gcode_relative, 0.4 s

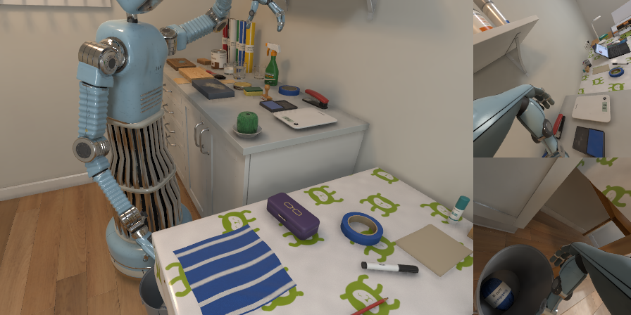R 295 -337 383, -21 -16 -96, 98 0 -22, 108, tips 16 23 126, 25 155 127, 6 155 127, -11 156 123, -27 155 104. L 496 271 1236, 0 0 -100, -100 0 0, 108, tips 16 -23 126, 25 -155 127, 7 -155 127, -11 -156 122, -28 -156 103. Camera 796 -953 1334, -26 82 -50, 94 33 4

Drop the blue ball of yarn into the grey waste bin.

T1 G91 G1 X-50.1 Y-22.8 Z53.5 A-0.3 B-6.5 C0.0 S108.0
T1 M100 (thumb) -0.1 1.0 0.3
T2 G91 G1 X-0.1 Y-0.3 Z0.1
